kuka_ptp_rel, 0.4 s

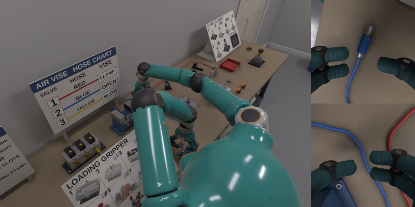R joints 92 46 -64 48 -106 78 -47, 702 -299 48, 24 -9 -97, -36 -93 0, 15, tips 0 -16 130, 12 15 130, -12 16 131. L joints 145 4 -111 97 -53 46 117, 281 -152 40, 0 3 -100, 95 32 1, 32, tips 0 25 130, 12 -24 130, -12 -24 131. Torso joints 446. Base. Camera -28 376 884, 50 -55 -67, -74 -67 -1

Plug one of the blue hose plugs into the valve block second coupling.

R: PTP_REL {A1 -0.70, A2 -6.07, A3 -0.45, A4 -11.28, A5 1.03, A6 -1.75, A7 -4.95}
R: GRIP(14.6)
L: PTP_REL {A1 -1.11, A2 -2.60, A3 -3.55, A4 0.85, A5 -1.86, A6 -6.20, A7 1.79}
L: GRIP(31.7)
